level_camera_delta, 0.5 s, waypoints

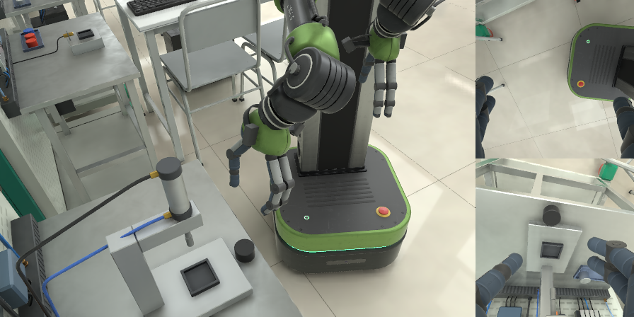R -17 504 463, -25 93 -26, 68 -2 -73, 71, tips 0 -45 145, 12 44 146, -12 44 146. L 254 497 729, -6 100 -7, -3 7 100, 126, tips 0 75 145, 12 -74 147, -12 -74 147. Camera 1364, -6 67 74, 100 8 0

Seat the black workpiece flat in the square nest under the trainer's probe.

R500559500500500500501t500499500i500501500m500501500 L500559500
